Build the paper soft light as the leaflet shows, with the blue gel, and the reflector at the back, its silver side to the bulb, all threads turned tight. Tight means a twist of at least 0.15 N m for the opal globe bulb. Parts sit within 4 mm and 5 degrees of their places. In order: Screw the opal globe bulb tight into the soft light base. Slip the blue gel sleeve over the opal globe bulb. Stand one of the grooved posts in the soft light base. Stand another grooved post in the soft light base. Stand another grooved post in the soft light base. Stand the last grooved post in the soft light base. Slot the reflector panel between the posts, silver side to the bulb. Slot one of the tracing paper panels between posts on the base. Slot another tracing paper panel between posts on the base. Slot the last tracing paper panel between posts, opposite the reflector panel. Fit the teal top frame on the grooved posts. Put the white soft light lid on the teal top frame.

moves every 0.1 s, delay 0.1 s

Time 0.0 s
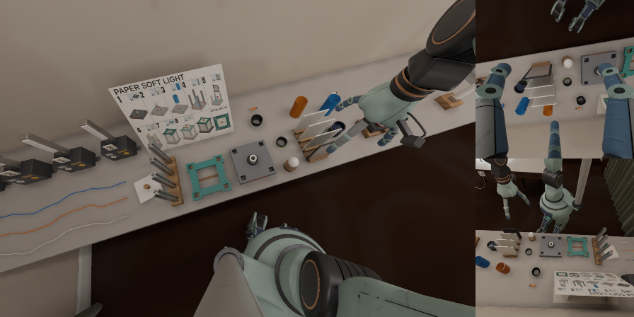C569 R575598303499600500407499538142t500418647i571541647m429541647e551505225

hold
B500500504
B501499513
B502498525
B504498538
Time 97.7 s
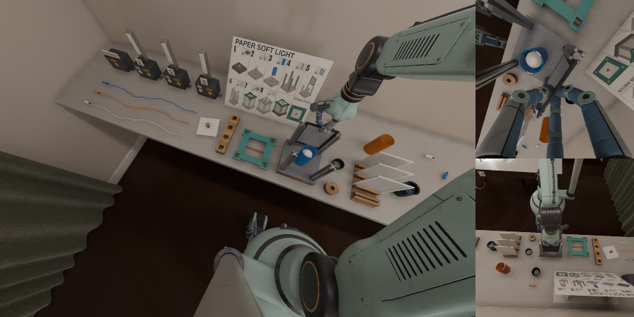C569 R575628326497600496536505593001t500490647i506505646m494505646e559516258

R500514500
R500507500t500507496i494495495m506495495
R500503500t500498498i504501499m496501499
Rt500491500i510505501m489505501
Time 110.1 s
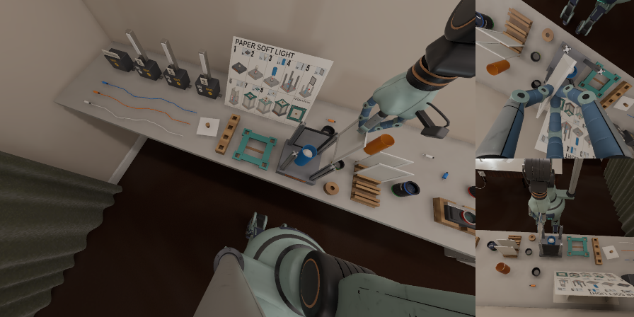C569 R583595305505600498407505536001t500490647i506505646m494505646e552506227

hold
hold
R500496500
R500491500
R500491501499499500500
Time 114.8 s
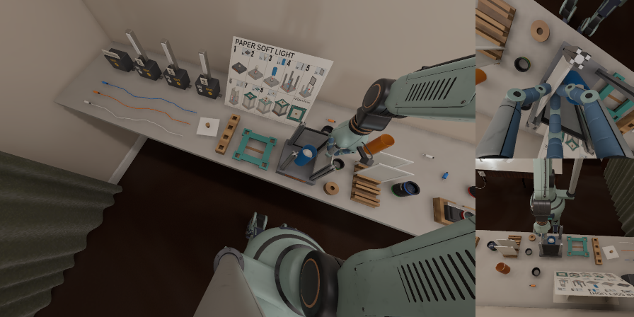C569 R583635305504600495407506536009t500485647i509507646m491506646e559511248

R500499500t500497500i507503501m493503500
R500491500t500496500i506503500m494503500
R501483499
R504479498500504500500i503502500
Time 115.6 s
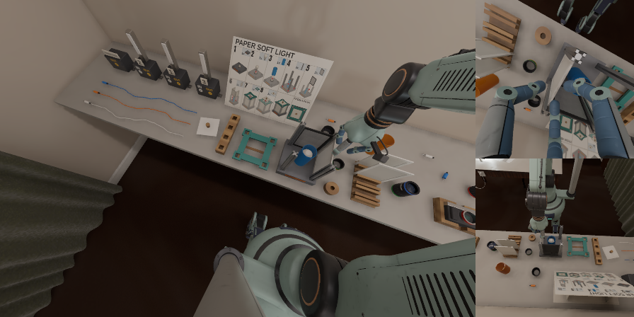C569 R588625304503600495413505548034t500475646i522513646m478513646e559509242

R541500491501530500500
R538501492501531500500
R535501492501530500500
R534501492501531499500
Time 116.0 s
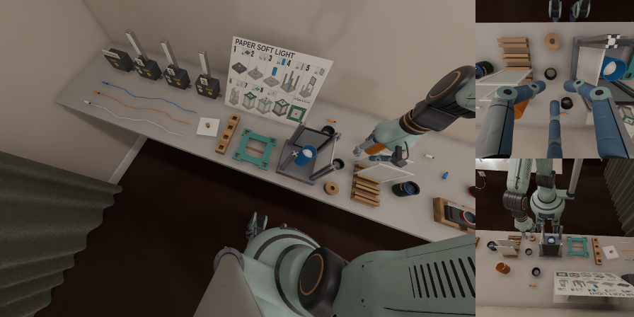C569 R606625300499600497443503582034t500475646i522513646m478512646e564511244

R534501492501531499500
R535501492501530499500
R537502491501530499500
R541503490501530499500
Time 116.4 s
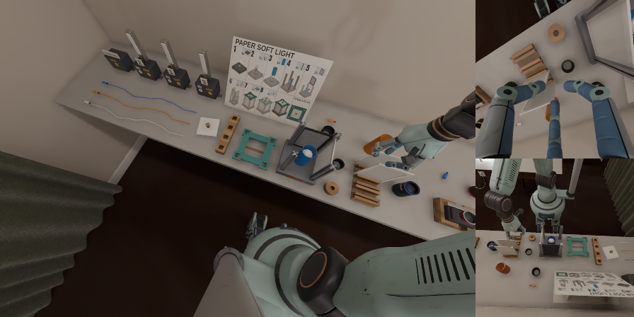C569 R622625296499600498486501599034t500475646i522513646m478513646e571513246

R543504490501529499500
R537508492501525499500
R526512494500518499500
R513513497500510499500
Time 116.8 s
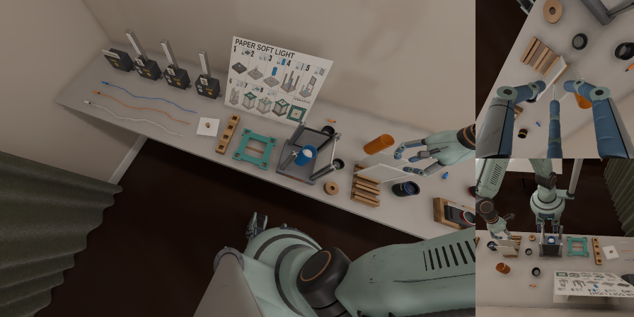C569 R639628292499600500528500596034t500475646i522513646m478513646e580517248

R504512499
R500508500
R499504501
hold
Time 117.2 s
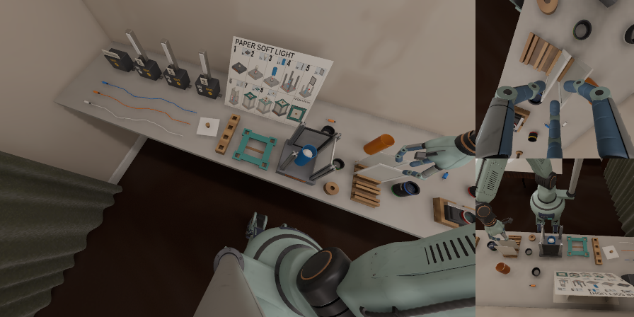C569 R643632291499600500537500593034t500475646i522513646m478513646e584519250

hold
hold
R500507500t500504500i496498500m504498500
R499514500
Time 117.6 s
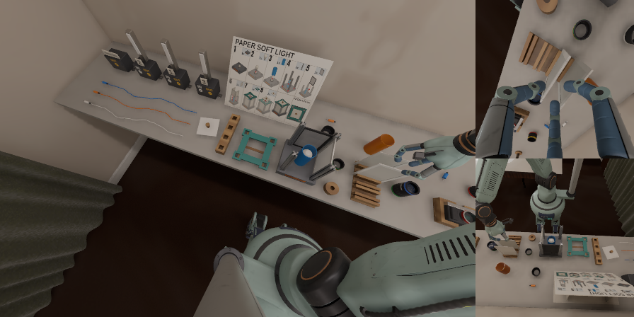C569 R642633291500600500537500593034t500475646i522513646m478512646e584520250

R499517500t500504500i496498500
R499518500500500499500t500501500
R500515500t500504498i494496497m506496497
R500511500t500504500i496497500m503498500
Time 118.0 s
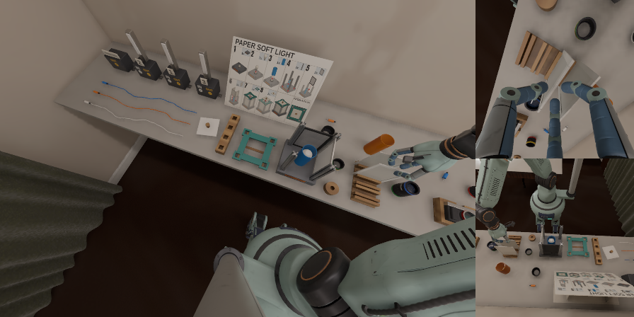C569 R642641291500600500537500593026t500479646i518511646m482510646e586522252

Rm503498501
R500501500i499499502
Rt500503501i497498501m503498501
Rt500504500i496498500m504497500
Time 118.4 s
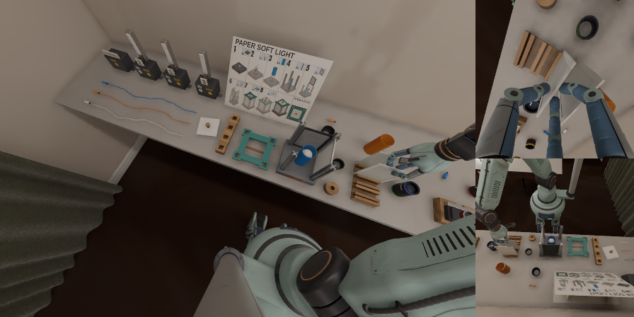C569 R642643291500600500537500593017t500483646i514508647m486508647e587523253

Rt500504501i495497500m505497500
Rt500505500i495497500m505497500
Rt500505500i495497500m505497500
Rt500501499i495497499m505497499
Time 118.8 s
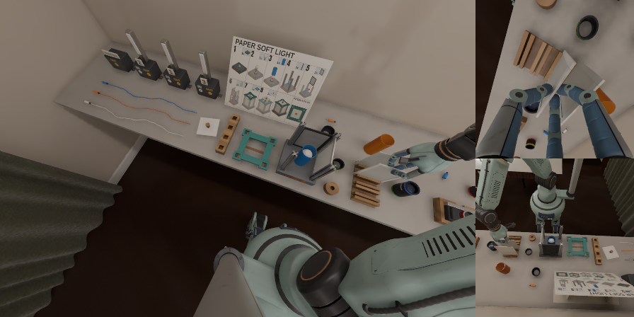C569 R642643291500600500537500593007t500487647i509505647m490505647e587523253

Rt500503499i497498498m503498498
Rt500507496i493495495m507495495
R500499500t500512494i489493492m511493492
R500491500t500513494i488492492m512492492
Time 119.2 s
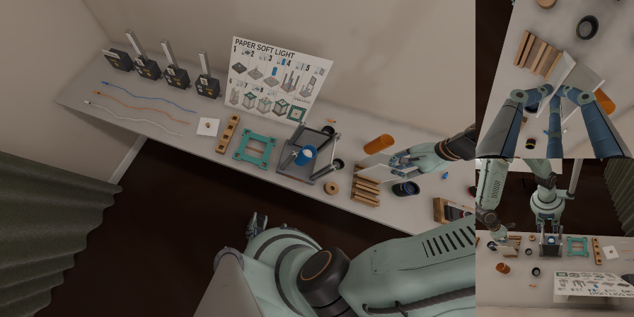C569 R642643291500600500537500593003t500488647i507505647m493505647e587523253

R500482500t500512494
R500471499500501500500i489491492
R497463499500503500500
R486462501500507500500
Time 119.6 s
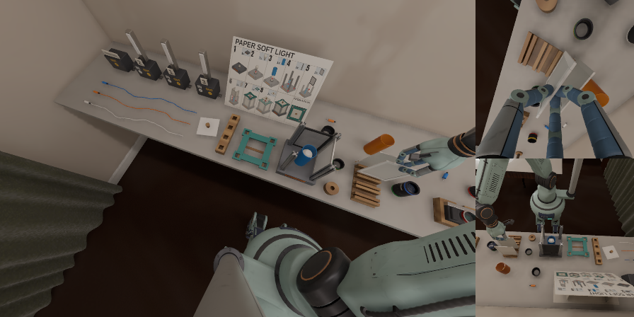C569 R642635291500600500537500593001t500489646i506504646m494504646e584520250

R473465503499511500500i488492492m512492492
R464468504499514501500
R459470505500516501500
R457471505500518501500
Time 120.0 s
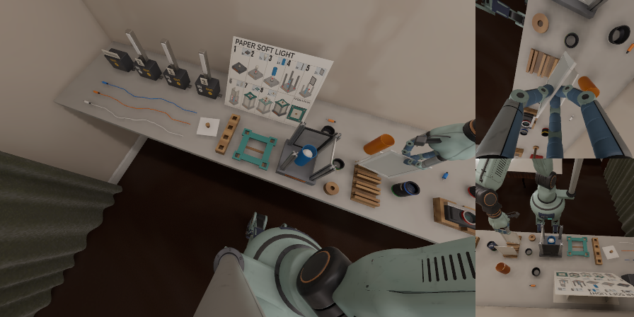C569 R630618292500600500553500584001t500489646i506505646m494505646e573513244

R457470505500521501500
R458470505500524501500
R458471505499527501500
R457471507500529501500
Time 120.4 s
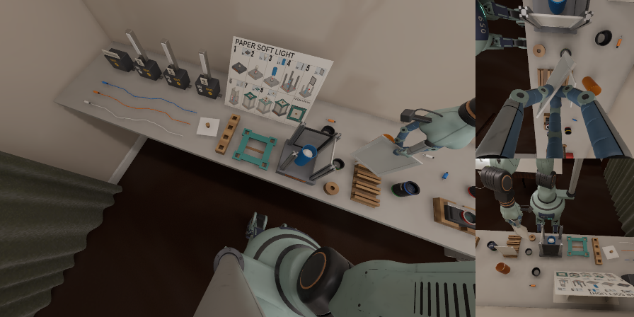C569 R611605295500600499578500562001t500489646i506505646m494505646e560508235

R457472509500529501500
R456475511500529502500
R456479514500530502500
R455483518501528502500
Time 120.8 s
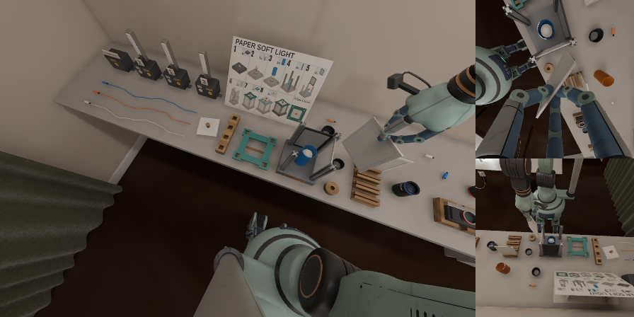C569 R592593299499600499597501523001t500489646i506505646m494505646e552505227

R454487521501526501500
R454491522500523501500
R454493523501520502500
R455494523501517502500
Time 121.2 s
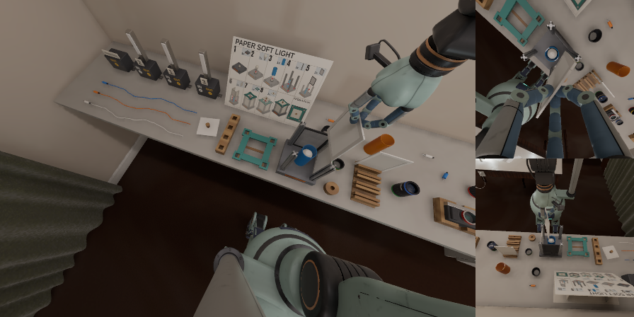C569 R572587308498600500599502486001t500489646i506505646m494505646e551505225

R458496522501514501500
R468501517500512501500
R480506511500509501500
R490509505501505501500
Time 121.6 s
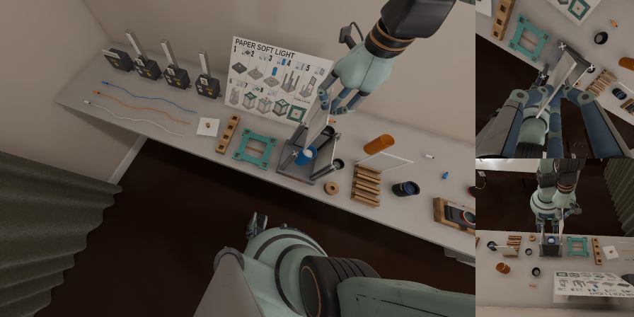C569 R556587316497600500594502466001t500489646i506505646m494505646e552506229

R497508501
R500506500
R500505500
hold
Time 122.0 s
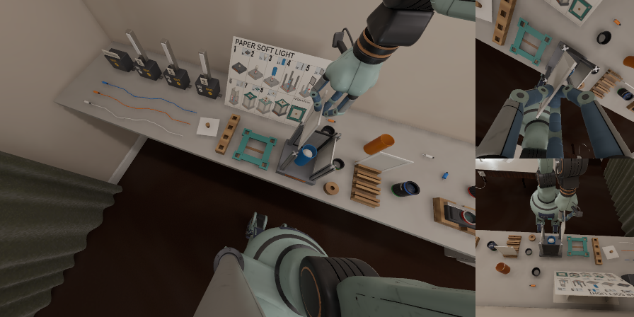C569 R554590316497600501593503464001t500489646i506505646m494505646e552506230

R501502500
hold
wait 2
R499501500
R498501500
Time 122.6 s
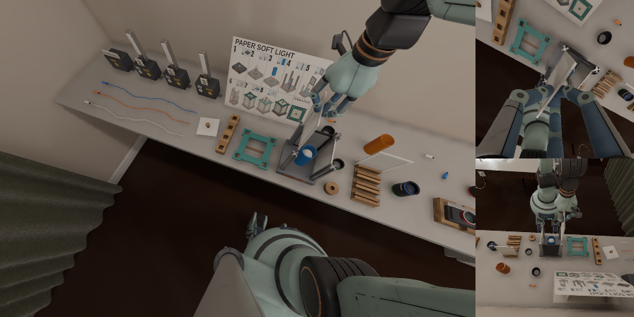C569 R554591316497600501593503464001t500489646i506505646m494505646e552506231

R497502499
R498503499
R499503500
R499504500
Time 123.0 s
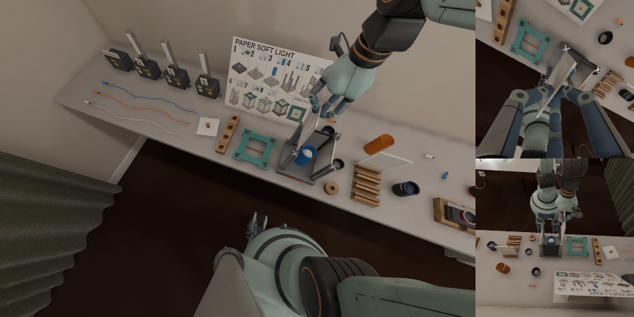C569 R554592316497600501593503464001t500489646i506505646m494505646e552506230

R500505500
R500504500
R500504500
R500505500
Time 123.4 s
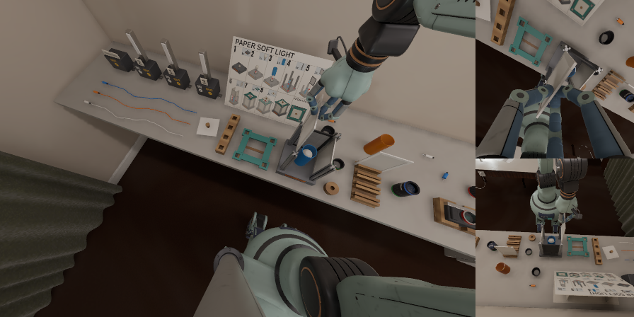C569 R553593316497600501593503464001t500489646i506505646m494505646e552506231

R500505500
R500505500
R500504500
R500504500
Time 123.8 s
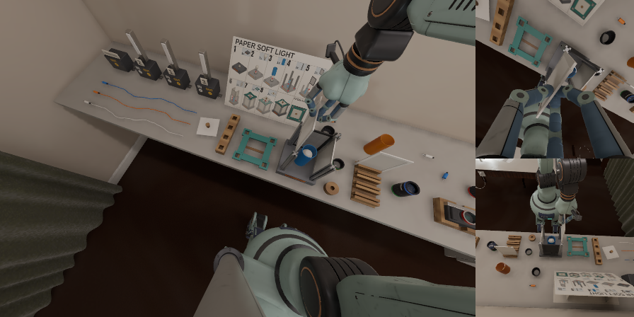C569 R553595316497600501593503464001t500489646i506505646m494505646e552506232

R500503500
hold
hold
R501507500500500501500
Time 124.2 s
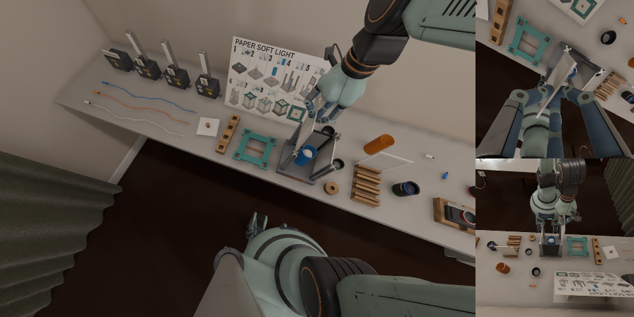C569 R553597316497600501593503464001t500489646i506505646m494505646e552506232

R501515500
R501523500
R501530500
R501536500
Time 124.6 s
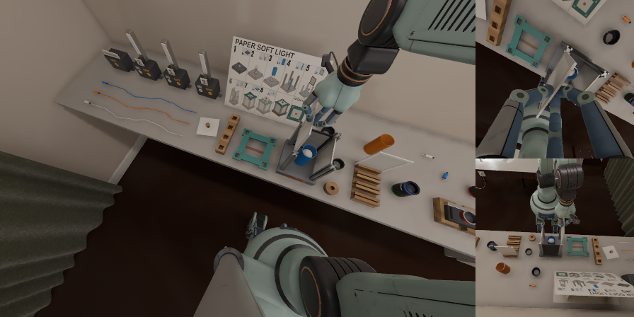C569 R554603316496600501593504464001t500489646i506505646m494504646e552507234

R500539500
R500541500
R500540500
R499536500
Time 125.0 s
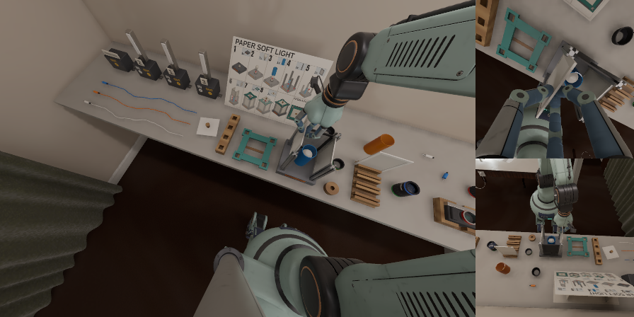C569 R554617316496600501593504463001t500489646i506505646m494505646e553509242

R499530500501499501500
R500522500
R500514500500500500500t500508496i491493494m509494494
R500507500t500503499i497498498m503498498
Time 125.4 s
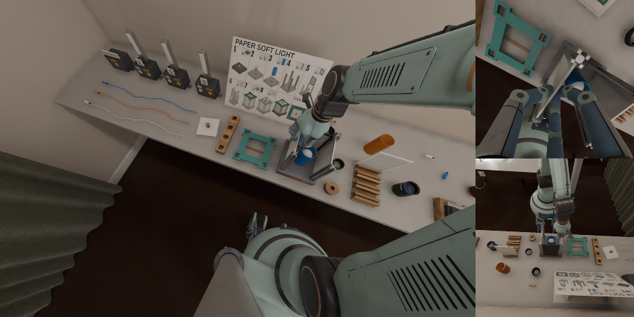C569 R554632316495600501593505464001t500489646i506505646m494505646e553512250

Rt500499500i501501500m499501500
Rt500497500i503502500m497502500
R500500500t500495500i504502500m496502500
Rt500490499i509504500m491504500
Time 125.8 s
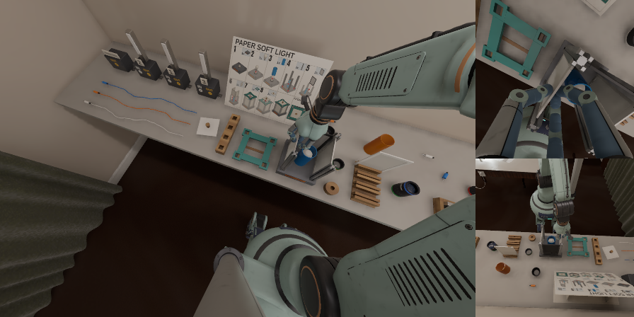C569 R554635316496600501593505464005t500487647i507506646m492506646e554512251

Rt500494500i509504501
hold
hold
R500491500t500495500i506503500m494503501
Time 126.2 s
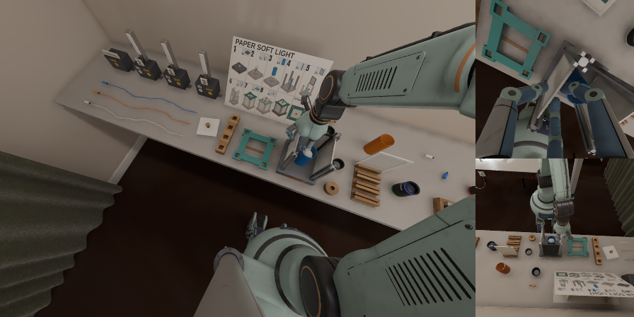C569 R554635316496600501593505464022t500480647i516510647m485509646e554512251

R501483500
R503479499500498500500
R508481498500495500500m498501500
R522485497500490500500
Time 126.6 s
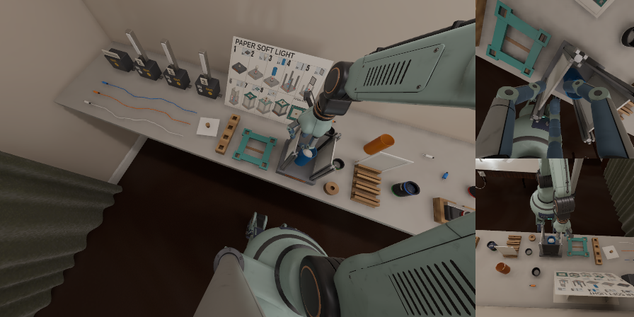C569 R554630316496600502593505464032t500476647i520512647m480512647e553511247

R538489495499486499500
R547493493499484499500
R550495493500481499500
R551496493500477499500
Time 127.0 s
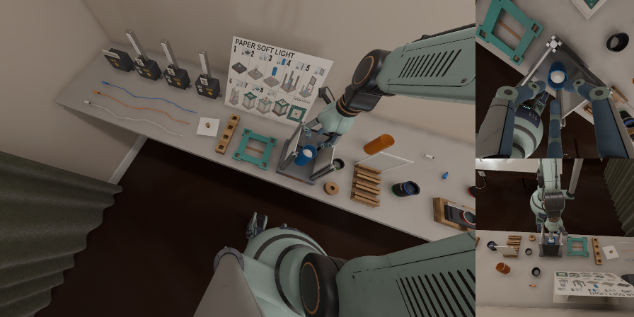C569 R569624314496600500598504483034t500475647i522513647m479512647e556510244

R551497493499474499500
R551500493499471498500
R550501493500470498500
R550502493500470498500
